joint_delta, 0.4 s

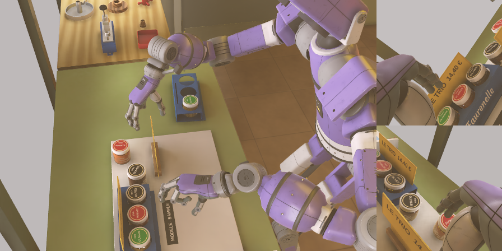R joints 73 24 -35 93 52 -84 19, 569 -63 175, -14 19 -97, 90 44 -4, 82, tips 15 -2 124, 24 95 126, 6 95 125, -10 40 66. L joints 55 73 -44 126 29 -43 37, 515 254 165, 41 6 -91, -84 41 -35, 76, tips 15 -1 125, 24 -92 125, 6 -93 126, -10 -40 66. Torso joints 457. Base. Camera 584 834 1069, -11 -69 -72, -99 15 1

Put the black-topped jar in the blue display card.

R583358484243555578357501t499500500m500500500r500500500 L486521516484495514531501t500501500i500500500m500500500r500500499 B500500500
